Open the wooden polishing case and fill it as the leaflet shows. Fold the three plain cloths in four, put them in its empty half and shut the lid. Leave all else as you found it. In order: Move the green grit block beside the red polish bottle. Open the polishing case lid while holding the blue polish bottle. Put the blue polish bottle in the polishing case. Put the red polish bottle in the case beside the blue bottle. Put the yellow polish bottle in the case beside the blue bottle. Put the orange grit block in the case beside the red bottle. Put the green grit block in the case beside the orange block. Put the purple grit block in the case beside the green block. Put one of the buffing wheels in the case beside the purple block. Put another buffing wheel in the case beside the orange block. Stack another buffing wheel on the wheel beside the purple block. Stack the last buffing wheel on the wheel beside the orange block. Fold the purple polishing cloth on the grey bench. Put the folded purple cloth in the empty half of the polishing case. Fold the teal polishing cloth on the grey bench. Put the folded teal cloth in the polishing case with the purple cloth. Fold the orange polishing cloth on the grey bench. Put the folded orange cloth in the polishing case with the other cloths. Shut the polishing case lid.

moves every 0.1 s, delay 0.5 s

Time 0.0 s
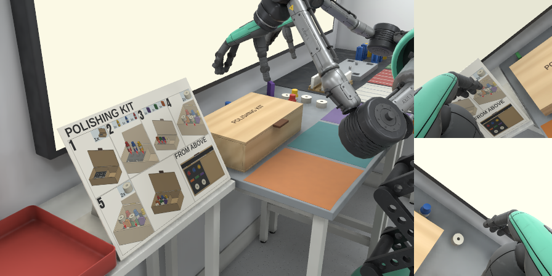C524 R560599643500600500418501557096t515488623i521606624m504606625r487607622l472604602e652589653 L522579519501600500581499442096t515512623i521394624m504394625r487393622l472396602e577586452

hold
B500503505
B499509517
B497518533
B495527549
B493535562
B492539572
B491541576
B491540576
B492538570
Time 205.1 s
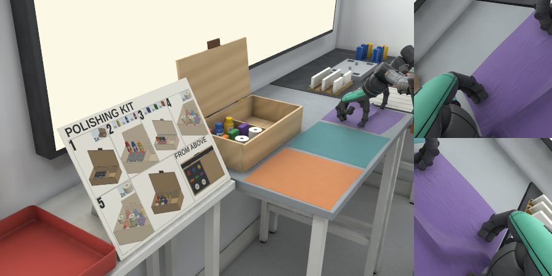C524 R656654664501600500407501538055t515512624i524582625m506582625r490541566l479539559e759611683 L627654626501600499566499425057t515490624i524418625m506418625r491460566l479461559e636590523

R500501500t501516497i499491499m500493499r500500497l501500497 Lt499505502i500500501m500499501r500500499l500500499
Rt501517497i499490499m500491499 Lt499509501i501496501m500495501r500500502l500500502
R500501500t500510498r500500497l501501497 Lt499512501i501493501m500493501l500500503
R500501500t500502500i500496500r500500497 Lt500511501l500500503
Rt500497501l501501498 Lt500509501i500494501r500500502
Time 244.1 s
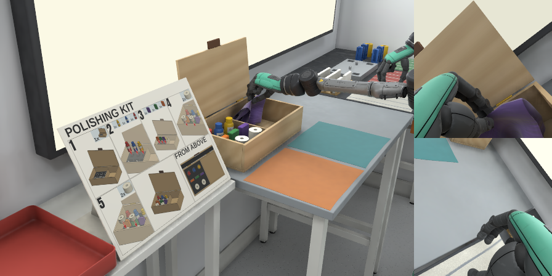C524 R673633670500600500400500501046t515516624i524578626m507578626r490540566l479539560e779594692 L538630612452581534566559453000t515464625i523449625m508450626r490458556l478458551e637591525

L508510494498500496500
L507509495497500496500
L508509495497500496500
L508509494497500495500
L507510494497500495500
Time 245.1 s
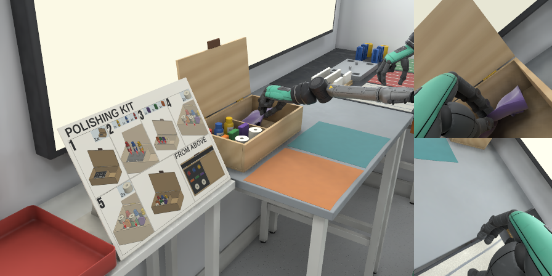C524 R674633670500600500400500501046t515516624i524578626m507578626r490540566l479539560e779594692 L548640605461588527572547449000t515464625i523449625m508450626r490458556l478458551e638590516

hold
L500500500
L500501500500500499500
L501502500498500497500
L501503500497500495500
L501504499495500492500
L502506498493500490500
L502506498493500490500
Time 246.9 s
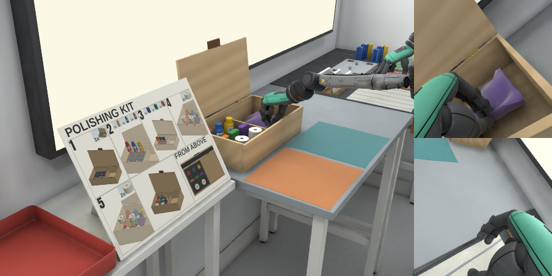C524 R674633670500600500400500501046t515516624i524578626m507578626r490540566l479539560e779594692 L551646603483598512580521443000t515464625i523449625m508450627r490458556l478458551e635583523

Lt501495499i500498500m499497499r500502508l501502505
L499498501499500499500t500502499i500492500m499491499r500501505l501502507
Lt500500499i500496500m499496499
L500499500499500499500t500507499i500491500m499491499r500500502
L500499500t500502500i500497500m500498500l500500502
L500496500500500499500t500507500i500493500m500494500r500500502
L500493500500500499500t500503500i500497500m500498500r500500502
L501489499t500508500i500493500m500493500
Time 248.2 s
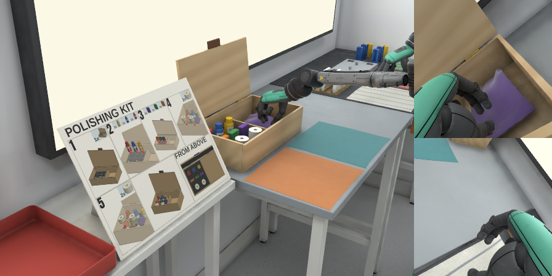C524 R674633670500600500400500501046t515516624i524578626m507578626r490540566l479539560e779594692 L551644603486598510580517443018t515469624i523436625m506437625r490459565l478461560e634582524

L506477500502500504500t501505500i500495500m500495500
L506475500503500504500i500497500m500498500
L508475500503501503500t500504500i500496500m500496500
L509475500502502503500
L511474501501503502500t500503500i500497500m500497500
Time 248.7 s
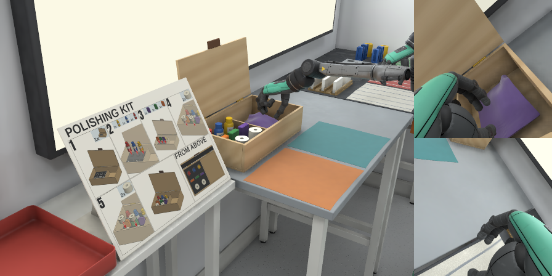C524 R674633670500600500400500501046t515516624i524578626m507578626r490540566l479539560e779594692 L552636603485598511580519443031t514476624i524430625m506430625r490459566l478461560e635578520

L513474502501504501500t500503500i500497500m500498500
L512477502501504501500
L509484501501503501500m500499500e502492492
L505491501500502500500
hold
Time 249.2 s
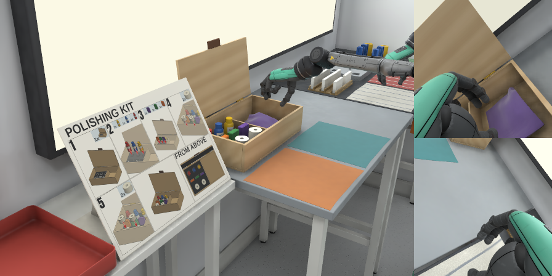C524 R674633670500600500400500501046t515516624i524578626m507578626r490540566l479539560e779594692 L556623603479596515577526442042t515482624i524425625m506424625r490459566l478461560e636575513

hold
hold
hold
R502500502500501500500 L506500502
R504502505500503500500 L513501505500501499500
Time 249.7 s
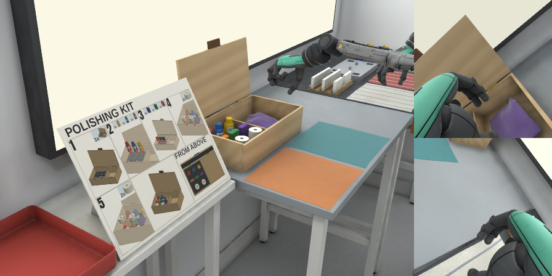C524 R674633670500600500400500501046t515516624i524578626m507578626r490540566l479539560e779594692 L560615604478596517574527439046t515484624i524423625m506423625r490459566l478461560e636572510

R506503508500505500500 L524503510499501498500
R507504509500507500500 L533504515498502497500
R507504510500508500500 L540505518497502497500
R508505511500508500500 L542505518497502496500
R508505511500507500500 L543505518497502496500
R508505511500508500500 L543505519497503496500
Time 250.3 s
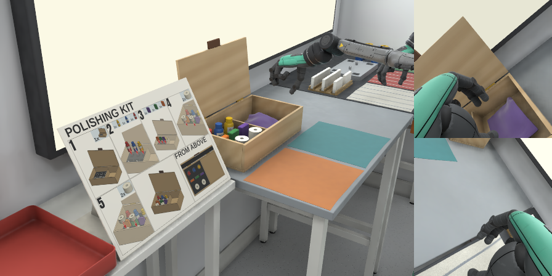C524 R675634671500600500400500504046t515516624i524578626m507578626r490540566l479539560e781593692 L564616605480597517574526438046t515484624i524423625m506423625r490459566l478461560e637572509

R508505511500508500500 L543506519497503497500e497497509
R508506511500508500500 L542506519497503497500
R508505511500507500500 L542508518497502497500
R507505511500507500500 L542511518497502497500
R508505511500508500500 L541513518497502497500
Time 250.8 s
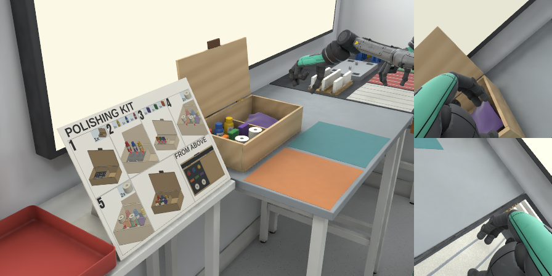C524 R679636677500600500402500518046t515516624i524578626m507578626r490540566l479539560e785592692 L585619614486598512573519435046t515484624i524423625m506423625r490459566l478461560e637573510

R507505511500508500500 L540513519498502497500
R506504509500506500500 L540514519498501497500
R505503506500505500500 L541514518498501498500e496502521
R503501503 L541514518498502498500
R501500501 L541513518498502498500
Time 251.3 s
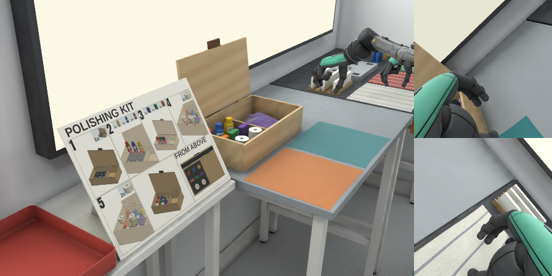C524 R682639682500600499404500529046t515516624i524578626m507578626r490540566l479539560e790590691 L604623622490599508572513431046t515484624i524423625m506423625r490459566l478461560e635574516

L541514518498502498500
L541514519498502498500
L540515519498502498500
L541515518498502497500e503507532
L539514517498501498500
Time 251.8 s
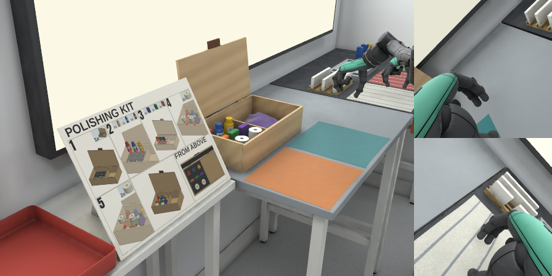C524 R684641685500600499407500537046t515516624i524578626m507578626r490540566l479539560e791589691 L625630631494600505570508429046t515484624i524423625m506423625r490459566l478461560e633576527

L536512516498501498500
L529510513
L519506509499501499500
L509503504
hold
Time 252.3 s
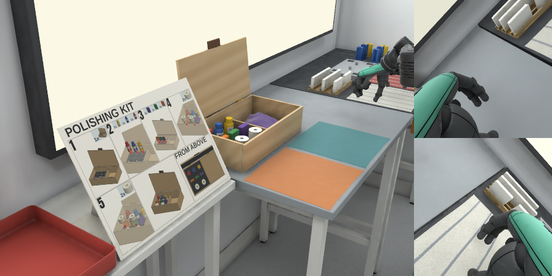C524 R684640685500600499407500537046t515516624i524578626m507578626r490540566l479539560e791589691 L645637640498600502568502427046t515484624i524423625m506423625r490459566l478461560e634580541

hold
hold
B500502500
B501509500
B502519500
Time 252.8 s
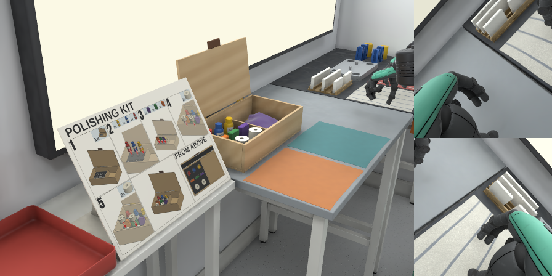C524 R684641685500600499407500537046t515516624i524578626m507578626r490540566l479539560e791589691 L656641644500600500567500426046t515484624i524423625m506423625r490459566l478461560e636583548

B503530499
B503540499
B504549499
L499499498 B505556500
B506562499
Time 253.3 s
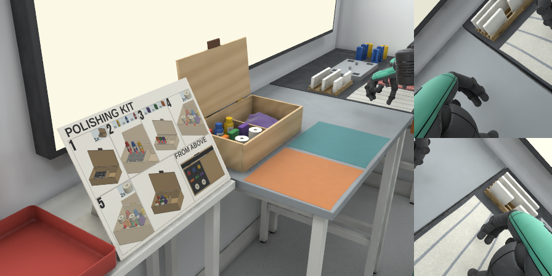C524 R683641683500600499407500537046t515516624i524578626m507578626r490540566l479539560e789589689 L655641642499600499567500426046t515484624i524423625m506423625r490459566l478461560e634583546

B506568499
B506572499
B506574499
B507574499
B507573499
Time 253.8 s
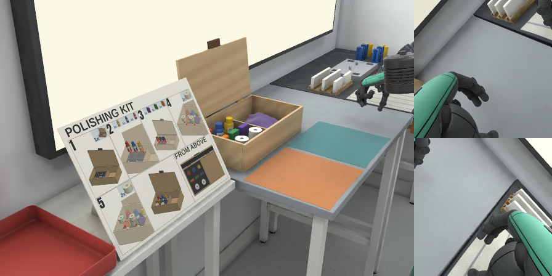C524 R665641662500600499407500537046t515516624i524578626m507578626r490540566l479539560e774589670 L636641621500600499567500426046t515484624i524423625m506423625r490459566l478461560e618583527

B507570499
B506566499
B505561499
B504554500
B504546500
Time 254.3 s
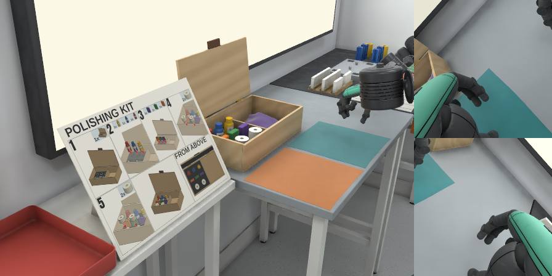C524 R641641633500600500407500538046t515516624i524578626m507578626r490540566l479539560e750589641 L613640592500600500567500426046t515484624i524423625m506423625r490459566l478461560e594583499

B503537500
R501501502500500500500 B503527499
B502516499
hold
hold
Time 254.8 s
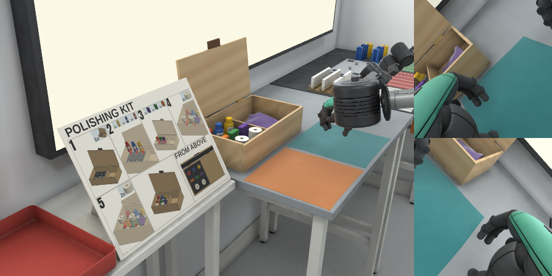C524 R625640613500600500407500538046t515516624i524578626m507578626r490540566l479539560e732589619 L596640572500600500567500425046t515484624i524423625m506423625r490459566l478461560e575583477

hold
hold
hold
R499504499 L499504499
R500509499 L500509500
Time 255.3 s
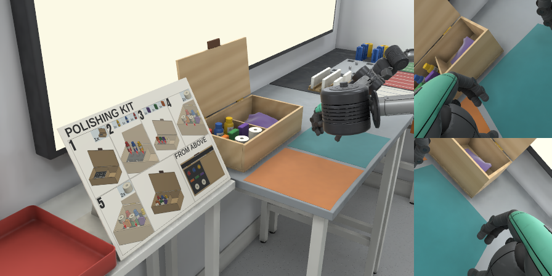C524 R620641608500600500408500538046t515516624i524578626m507578626r490540566l479539560e727589613 L591641568500600500567500425046t515484624i524423625m506423625r490459566l478461560e570583472

R501515500 L502515501
R501519500 L502519501
R501521499 L501521501
R500520498 L500521500
R500516499 L500516500500501500500
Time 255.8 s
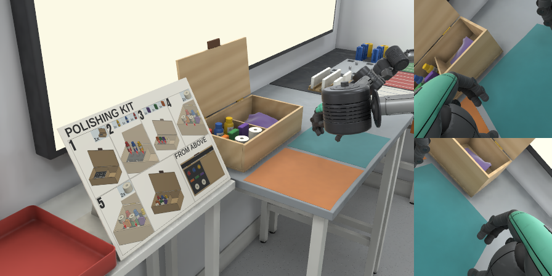C524 R620642608500600500408500538046t515516624i524578626m507578626r490540566l479539560e727589613 L591642567500600500567500425046t515484624i524423625m506423625r490459566l478461560e570584472

R500512500 L500512500
R500507500501501500500 L500507501
R500505499 L501505500
R500503500 L501503499
R500502500 L500503499
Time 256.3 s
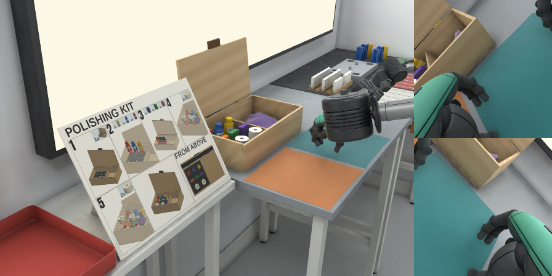C524 R620652608500600500408501538046t515516624i524578626m507578626r490540566l479539560e727593612 L592652568500600499566500425046t515484624i524423625m506423625r490459566l478461560e571589472

hold
hold
hold
Rt500506500i500495500m500495500 Lt500495500i500505500m500504500
hold
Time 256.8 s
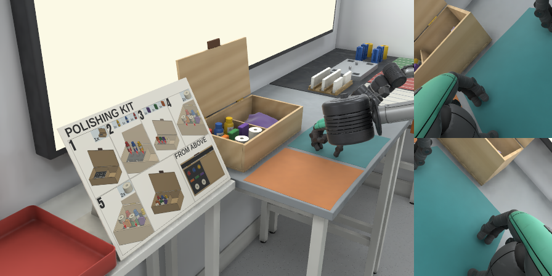C524 R620654608500600501408500539046t515516624i524578626m507578625r490540566l479539560e726594612 L592654568500600500566500425046t515484624i524422625m506423625r490459566l478461560e572590473

Ri500495500m500495500 Lm500504500
Rt500505500i500494500m500495500 Lt500496500i500505500m500504500
Ri500494500m500495500 Li500505500m500504500
Rt500504500i500494500m500495500 Lt500497500i500505500m500504500
Rt500504500i500494500m500495500 Lt500497500i500505500m500504500
Rt500505500i500494500m500495500 Lt500496500i500505500m500504500
Rt500505500i500494500m500495500 Li500505500m500504500
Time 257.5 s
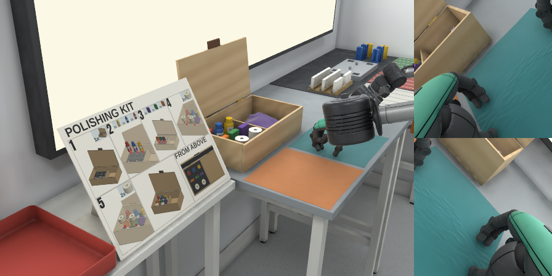C524 R620654608500600500408500539037t515521624i524573626m507573625r490540566l479539560e726594612 L592654568500600500566500425038t515480624i524426625m506427625r490459566l478461560e572590473

Rt500505500i500493500m500495500 Lt500496500i500506500m500504500
Rt500505500i500493500m500495500 Lt500496500i499506500m500504500
R501502501t500505500i499492499m500495500 Lt500496500i499506499m500504500
Rt500505500i499492499m500494500 Lt500496500i499507499m500504500
Rt500505500i499492499m500494500 Lt500496500m500504500
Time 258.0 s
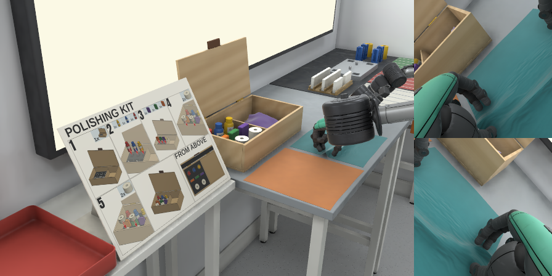C524 R620654608500600500408500539023t515526625i524565626m507565625r490540566l479539560e726594612 L592654568500600500566500425028t515476624i524432626m506433625r490459566l478461560e572590473

Rt500505500i500494500m500494500 Lt500496500i500504500m500504500
Rt500506499i500494499m500494499 Lt500496500i500504500m500504500
Rt500507499i500493498m500493499 Lt500496500m500504500
Rt501507499m500494499 Lt500496500i500504500m500504500
Rt501502499i499497499 Lt500495500i500504500m500504500
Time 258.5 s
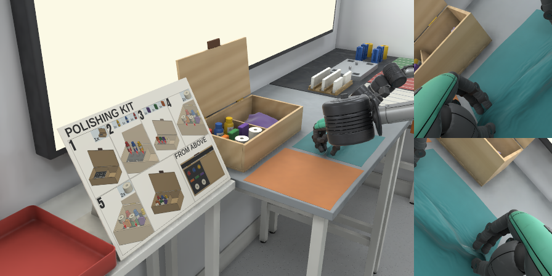C524 R620654608500600500408500539008t515533625i524555626m507557626r490540566l479539560e726594612 L592654568500600500566500425016t515471624i524441625m506439625r490459566l478461560e572590473

Rt501510497i497496499m499496498r500500499l500500499 Lt500495500i500504500m500505500
Rt502517494i496492497m498493496r500500497l500500497 Lt500495500i500505500m500505500
Rt502522493i496490496m498491495 Lt500495500i500505499m500505500
Rr500500497 Lt500494500i500505499m500505500
Rr500500497l501501497
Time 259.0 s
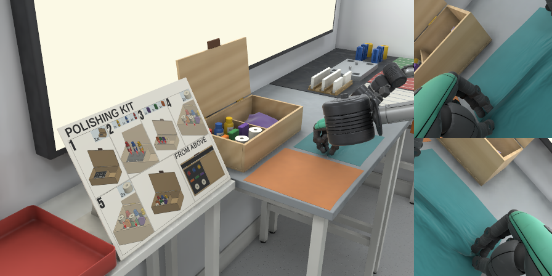C524 R620654608500600501408500539001t515535625i525550625m507551626r490540566l479539560e726594612 L592654568500600500566500425006t515466624i524446625m506445625r490459566l478461560e572590473

Lt501490497i498505498m500504498l501500499
Rr500500497 Lt502482494i497509497m499508496r500500497l501500497
Rr500500497l500500498 Lt502477491i496511495m498511494
Rl500500498 Lr500500497
Rr500501497l500500498 Lr500500497l501500497
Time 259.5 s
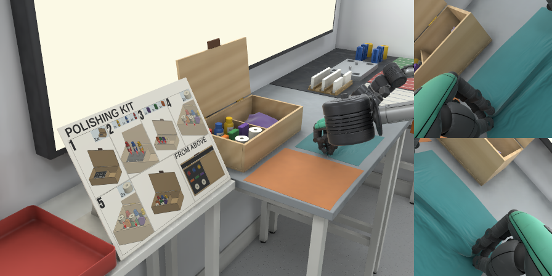C524 R620654608500600500408500539000t514536625i523550626m505551626r490540563l479539557e726594612 L592654568500600500566500425000t515464626i525450626m506450626r490459566l478461560e572590473

Rl500501498 Li495510496m502507496
Lt502479492r500500497
Rr499501499 Lr500499497l500500498
Rl500501499 Ll500500498
Rr499501499 Lr500499497l500499498
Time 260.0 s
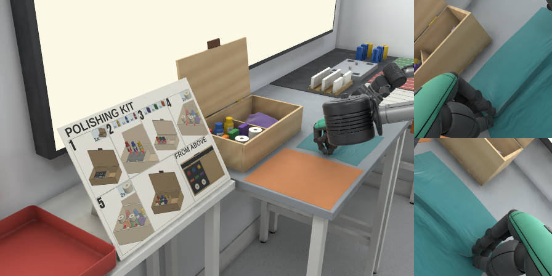C524 R620654608500600500408500539000t514536625i523550626m505551626r491540559l479540553e726594612 L592654568500600500566500425000t515462625i526451625m503454625r490459563l479461557e572590473

Rr500501499
Rr500502499 Lr500499498l500499499
R500500501 L499502499l500499499
R500499501 L499500499e499496500
R500496501 L499497499r499499499l500499499
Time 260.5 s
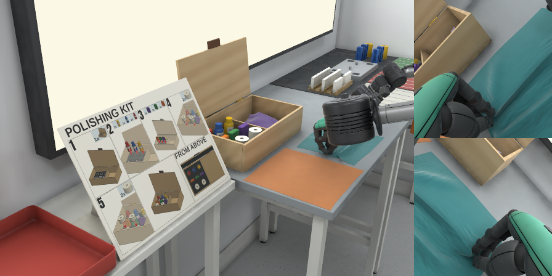C524 R620654608500600500408500539000t514536625i523550626m505551626r490542556l478542551e726594612 L592654568500600500566500425000t515462625i524452625m503455624r490459558l479460553e572590473

R500494501 L499495500500500500500
R499491501 L498491501
R497488502 L497488502l500499500
R494485504500499501500 L494485504501500501500
R492484506500499502500 L492484505
R490482507501500502500 L490483506502500501500
R490482507501500502500 L490482507502500501500
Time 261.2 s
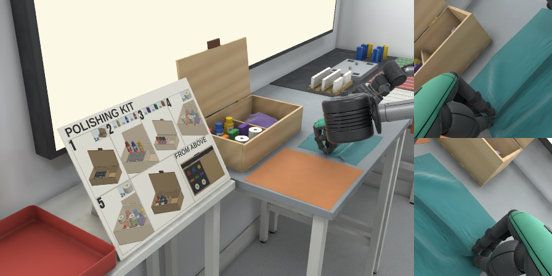C524 R620653608501600500408500539000t514536625i523550626m505551626r490543556l478542551e726593612 L592653568500600500566500425000t515461625i525452625m503454625r490457556l478459551e571588473

R490482507 L490482507502500502500
R491482507501500502500 L490481507e498489503
R490482507 L490482506501499501500e498489502
R490482507501500502500 L490482507501499501500
R490482507 L491482506502500502500
